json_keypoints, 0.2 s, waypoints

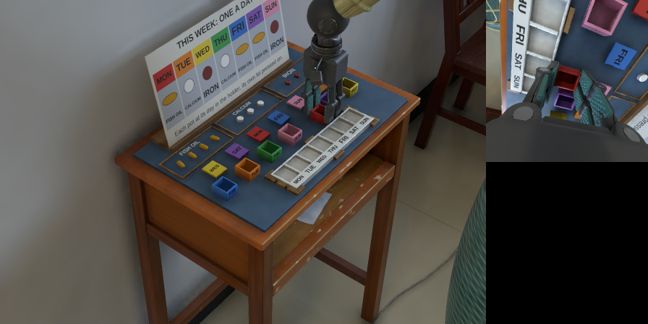R 656 -166 842, 0 0 -100, 99 10 0, 39. Camera -178 977 1929, 51 -55 -66, -74 -68 -1
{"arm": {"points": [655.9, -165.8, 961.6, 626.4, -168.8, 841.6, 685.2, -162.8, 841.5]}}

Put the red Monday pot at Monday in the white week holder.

{"arm": {"points": [656.0, -166.0, 971.3, 630.3, -168.7, 851.3, 681.5, -163.5, 851.3]}}
